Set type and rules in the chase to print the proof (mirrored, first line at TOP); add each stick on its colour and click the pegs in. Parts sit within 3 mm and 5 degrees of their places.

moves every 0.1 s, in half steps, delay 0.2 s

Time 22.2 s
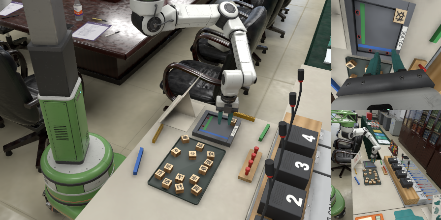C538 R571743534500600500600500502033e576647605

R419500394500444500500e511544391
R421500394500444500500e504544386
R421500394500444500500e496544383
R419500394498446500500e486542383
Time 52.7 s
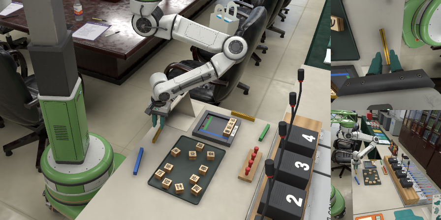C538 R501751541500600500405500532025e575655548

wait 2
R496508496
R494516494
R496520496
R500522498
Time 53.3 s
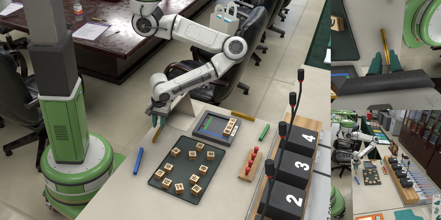C538 R500752540500600500405500532025e574656547

R500526500
R500524500
R500518500
R500512500
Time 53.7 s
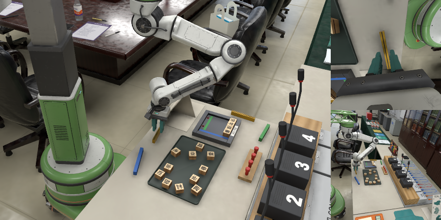C538 R500758540500600500405500532025e573660547

hold
hold
R500498500500500500482
hold
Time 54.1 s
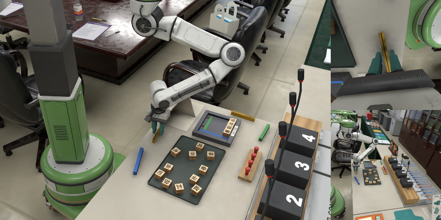C538 R500760540500600500405500532025e573661547

hold
hold
hold
hold
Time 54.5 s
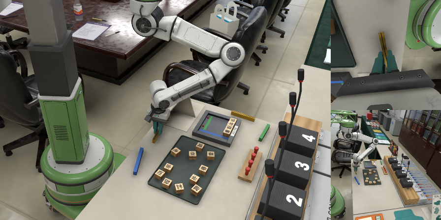C538 R500760540500600500405500532012e573661547

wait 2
R500472500
R502444498500496500500
R521422485500474500500e524436532
R546418469500450500500e532422564
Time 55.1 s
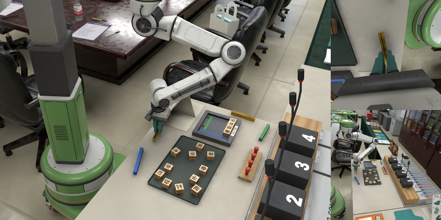C538 R501754539500600500405500531012e574657547

R569444455500426500500e528440588
R582478447500410500500
R594496450500398500500
R599500459500394498500
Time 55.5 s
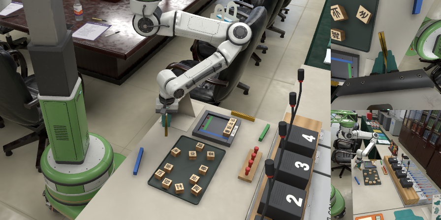C538 R517743530500600500404500472012e580645563

R600500473500392498500
R597500489498392498500
R596500506498392498500
R595500522500392500500e485510597
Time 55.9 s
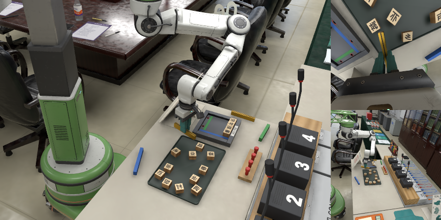C538 R535743525500600500445500417012e580647584

R595498541500392500500e479504603
R592498556500392500500e471504604
R591498570500392498500
R591498576502392498500
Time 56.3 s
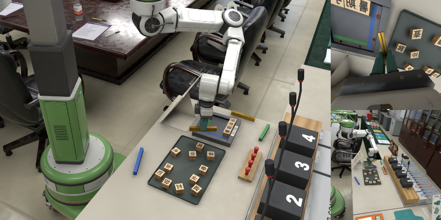C538 R556743534500600500522500402012e575649606

R587502576500398498500
R578508567500410500500e461512568
R553520548500436500500e475514538
R528528524500464500500
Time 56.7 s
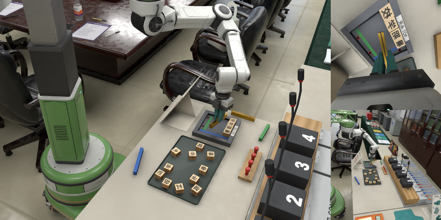C538 R574744550500600500582500443012e566651625

R509524509
R504514502500498498500
R500506500
hold
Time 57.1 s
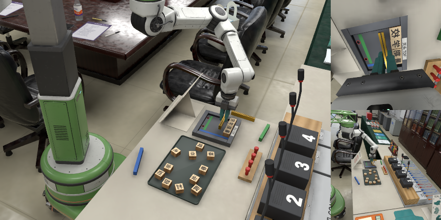C538 R578749553500600500591500457012e564654627

hold
hold
R500498500
hold
hold
R498498498
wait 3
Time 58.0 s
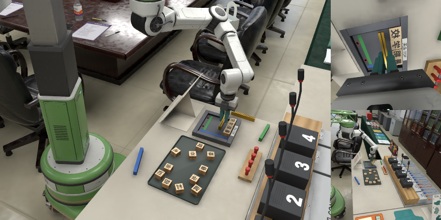C538 R578749553501600500590499457012e565655626

R500510500
R500524500
R500528500
R498526500
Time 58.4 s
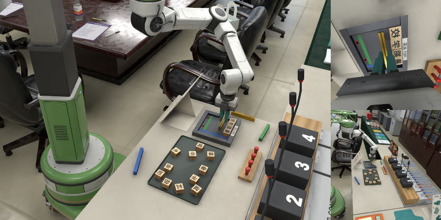C538 R578751553500600500590500457012e564657626

R500518502
R502510502
R502504502
hold
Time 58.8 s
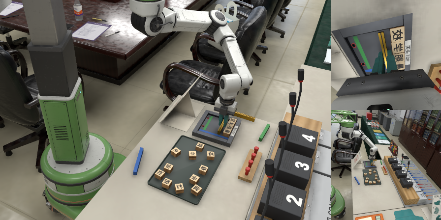C538 R578756553500600500590499457012e564660625

hold
R500498500
hold
hold
hold
R500500500500500500510
R500500500500500500503
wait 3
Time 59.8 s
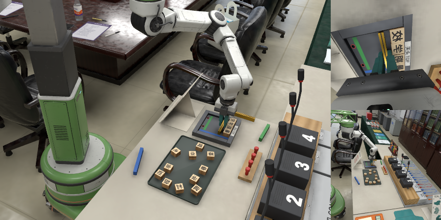C538 R578756553500600500590500457013e564660625

hold
hold
R498476500
R496452494502498500500
R484438465502492500500
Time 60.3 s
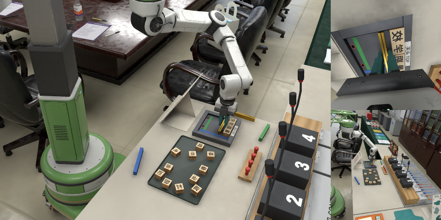C538 R578756553500600500590500457015e564659626

R471440430500484502524
R458460403500478500500e539502426
R453484389500476500500e543516399
R450496382500476500500
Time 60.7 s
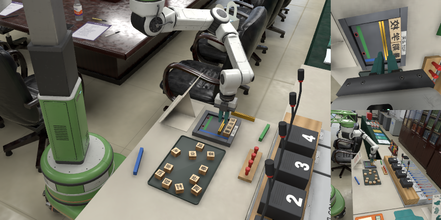C538 R574744543500600500594500465015e569656618

R450500382500474500500
R452506384500474500500
R455514393500476500500e510534388
R467524424500484500500
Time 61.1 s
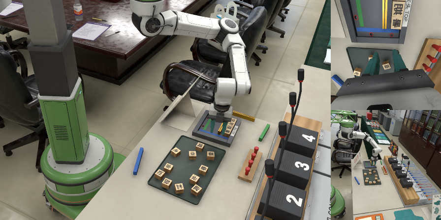C538 R562744515500600500599500485039e576663594

R483532459500490500500
R495526484
R498516496
hold
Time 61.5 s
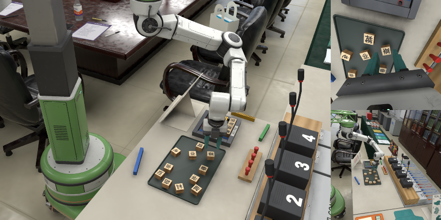C538 R558749504499600501600501494039e575669581

R500504502
hold
R500500500
hold
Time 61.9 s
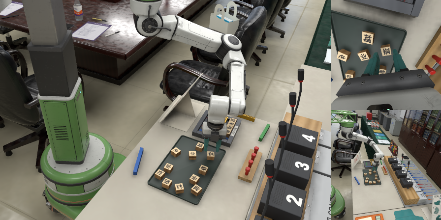C538 R558750504500600501600501494039e575669581

hold
R500514500
R500530500
R498536502
R500532502
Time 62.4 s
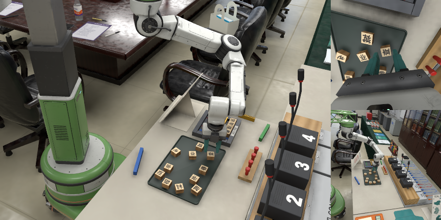C538 R558753504500600501600501494039e575671581

R500524500
R500514500
hold
R500500500
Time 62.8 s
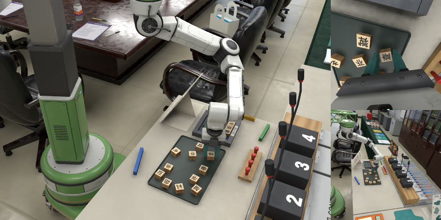C538 R558759504500600501600501494039e573674581

R500498500498500500484
hold
R500500500500500500500
hold
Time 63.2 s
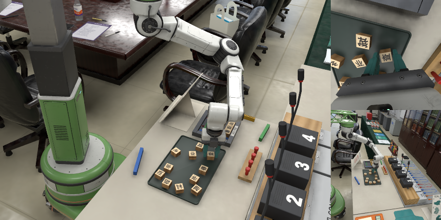C538 R558759504500600500600500494039e573674581

hold
hold
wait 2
R498472500500500500490
R500444504500494500500e514466507
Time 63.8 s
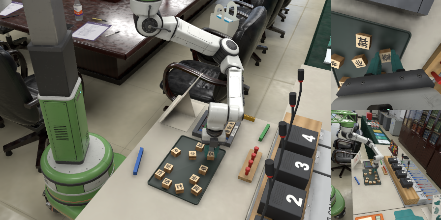C538 R558759504500600500600500494029e573674581

R506426522500470500500
R513428545500440500500
R519452569500414500500
R523480580502398500500e478512593
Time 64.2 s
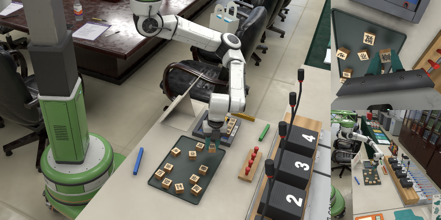C538 R559745509500600500599500516029e575668588

R522496584502392500500e468520594
R522500586502390500500e459526595
R524500586500390500500e449530595
R524500586500390500500e444528590
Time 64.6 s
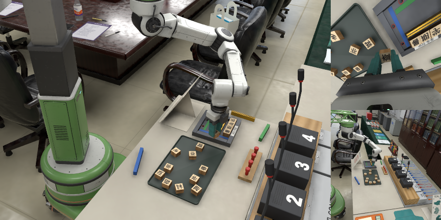C538 R564743527500600500560500580029e568672608

R524500584500390500500e438528582
R522500584500390500500e433530576
R524500584502390500500e429532569
R524500584502392500500e428530561
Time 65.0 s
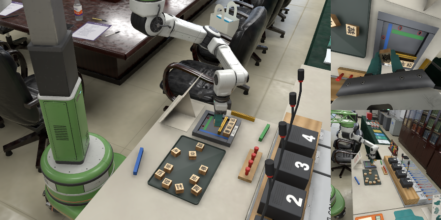C538 R569743545500600499483501599029e555679627

R523502582500394500500e426530553
R521506576500402500500e431528541
R516520553502430500500
R508530531502460500500
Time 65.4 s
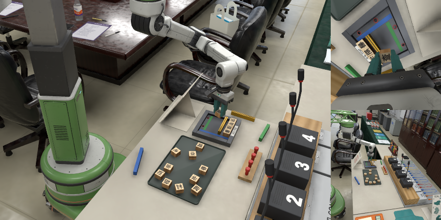C538 R574744562500600499419500559029e539685638

R503526512500484500500
R502514504500496498500
R500508500
R498506498500500500500
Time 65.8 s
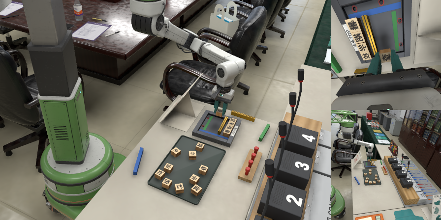C538 R575749567500600500410500543029e534689639

hold
R500502500
hold
hold
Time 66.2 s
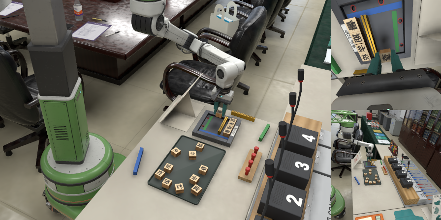C538 R575750567500600500410500543029e534689639

hold
R500510500
R500522502
R498528502
R498526502500498500500
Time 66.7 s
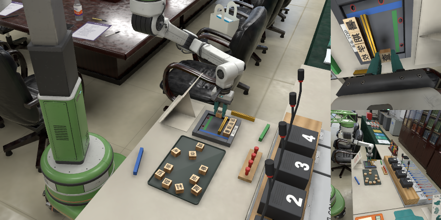C538 R575751567500600500410500543029e533690639

R500520502
R502512502
R502506502
R500504502
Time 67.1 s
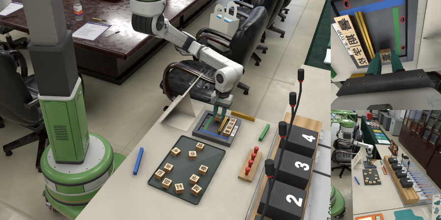C538 R575756567500600500409500542029e532692638

R500502500
hold
hold
R500502500500500500510
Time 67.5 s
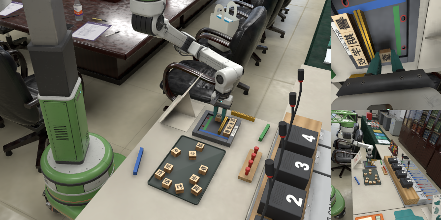C538 R575757567500600500409500542029e532692638

R500502500500500500504
hold
hold
hold
hold
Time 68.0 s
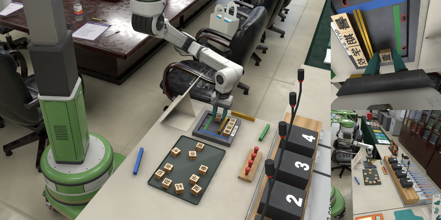C538 R575757567500600500409500542039e531692638

hold
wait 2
R498472500e512484507
R496444494500504500500
R487432461500520500500
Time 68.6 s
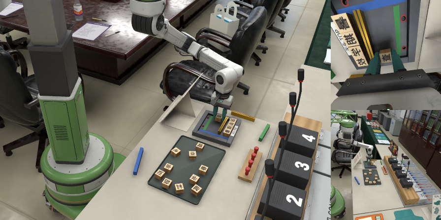C538 R575755567500600500409500542033e532691639

R473438420500538500506
R463460389500552500500e581488431
R458484375500560500500e586494412
R457498371500562500500e581498395
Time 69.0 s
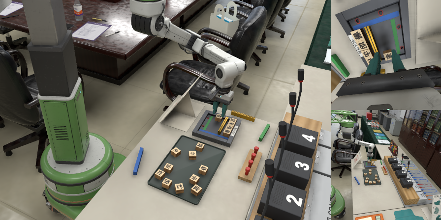C538 R571744556500600499419500558033e544687631

R457500369500564500500e574500383
R457500369500564500500e565498374
R457500369500564500500e555494367
R455498369498562500500e545490365
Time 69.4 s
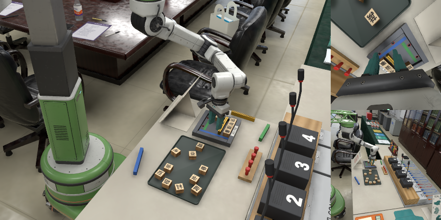C538 R562743528500600500454500589039e561687607

R455498369498562500500e533486362
R457500369498564500500e522482359
R457500367498564500500e510478358
R457500369500564500500e500476358
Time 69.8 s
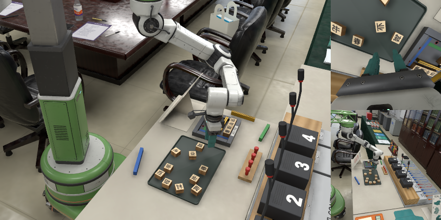C538 R553743500500600500498500600039e569684577

R457500369498562500500e487474361
R459504371498560500500
R464510381498556500500
R474524416498542500500
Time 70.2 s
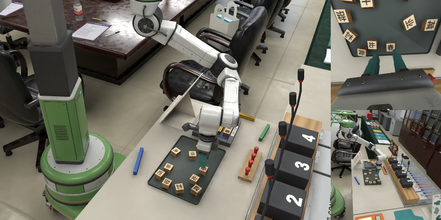C538 R544743472499600501544500590039e566679547

R487532453498524498500
R497528482
R500516496
R502508500
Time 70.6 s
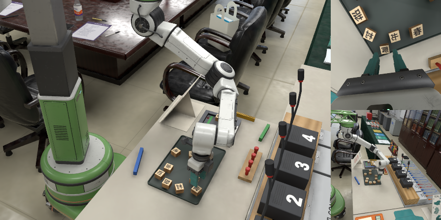C538 R539748457500600501566499575039e560679535

hold
R500502500
hold
hold
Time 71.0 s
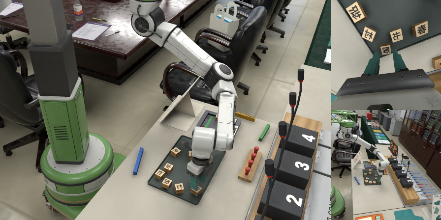C538 R539750456500600500565500576039e560679535

hold
R498514502
R498530504e496508502
R498536504
R500532500
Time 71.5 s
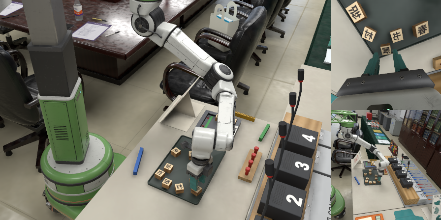C538 R539752457500600500565500576039e560681535

R500524500
R500512500
R500504500
hold
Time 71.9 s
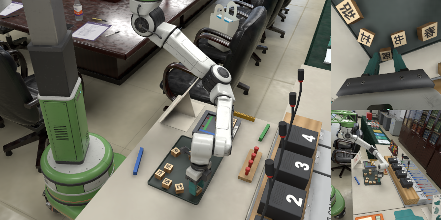C538 R539758457500600500565500576039e558683535

hold
R498500500500500500484
hold
hold
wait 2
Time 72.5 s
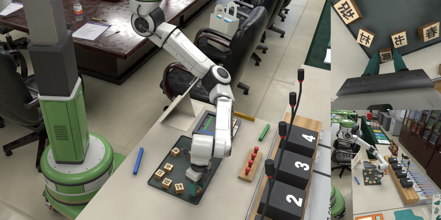C538 R539759457500600500565500576039e558683535

hold
hold
hold
R500474500
R500448506500502500490
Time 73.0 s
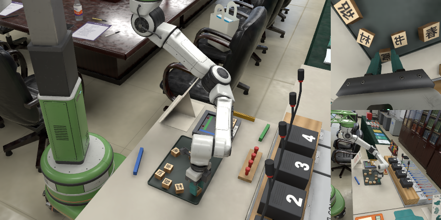C538 R539759457500600500565500576029e558683535

R508428531500510502500e534470530
R520426559500522502500e547466553
R532448592502534500500e552474588
R536478615502540500500e547486609
